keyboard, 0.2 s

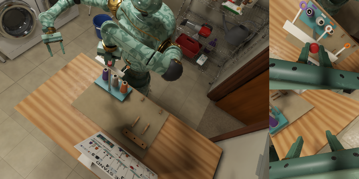R -372 848 673, 33 58 -75, -91 -1 -40, 63. L -29 665 496, 0 100 0, 99 0 -16, 25. Base. Camera 994, 13 88 46, 99 -15 0

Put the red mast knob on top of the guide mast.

L> e25 x4
